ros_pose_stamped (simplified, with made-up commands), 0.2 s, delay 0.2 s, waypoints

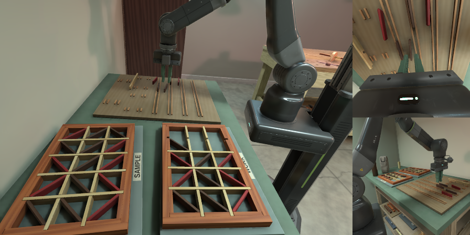R 568 19 66, 0 0 -100, -100 -9 0, 16. Camera 388 796 368, 13 -84 -53, -98 -20 8
pose: {position: {x: 0.5677, y: 0.0187, z: 0.0662}, orientation: {x: 0.738, y: -0.675, z: -0.002, w: 0.001}}
gripper: {position: 0.0157}

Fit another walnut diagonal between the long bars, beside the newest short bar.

pose: {position: {x: 0.5713, y: 0.0097, z: 0.0628}, orientation: {x: 0.731, y: -0.682, z: 0.000, w: -0.002}}
